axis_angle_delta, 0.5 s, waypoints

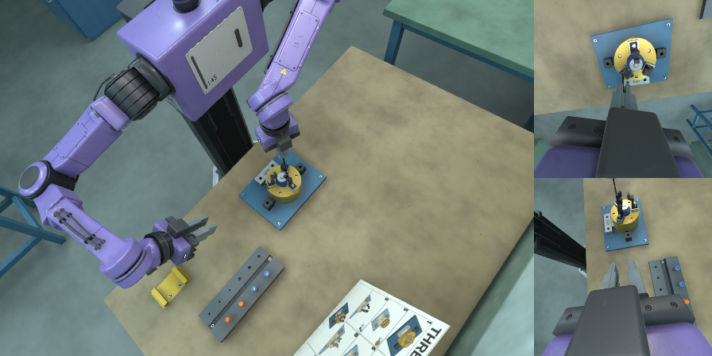R 383 -354 192, 0 71 -71, 100 0 0, 20. L 388 -82 173, 0 0 -100, -36 -93 0, 3. Base. Camera 715 -342 898, -38 22 -90, 74 66 -15

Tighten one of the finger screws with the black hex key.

right position: 0.0 0.0 0.0; rotation: -0.06 -0.86 -0.51 0.1
left position: 0.1 0.1 -0.1; rotation: 0.00 0.00 -1.00 24.5; gripper: 0.0
base: 0.0 0.0 0.0
